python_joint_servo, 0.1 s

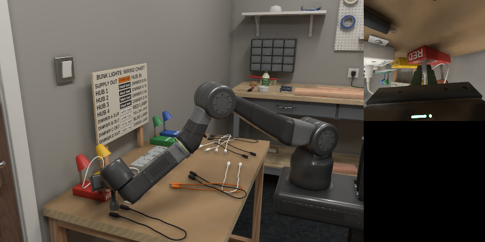R joints -44 74 51 -65 68 118, 729 347 52, 65 -54 -54, 64 76 0, 14. Torso joints 425. Base. Camera 81 1183 567, 37 -89 -27, -92 -38 -1
arm.servo_j([-0.766, 1.294, 0.884, -1.136, 1.183, 2.062])
arm.gripper.move(0.014)
torso.move(0.425)
base.move(0.000, 0.000, 0.000)

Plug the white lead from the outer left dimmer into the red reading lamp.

arm.servo_j([-0.765, 1.294, 0.884, -1.139, 1.184, 2.064])
arm.gripper.move(0.027)
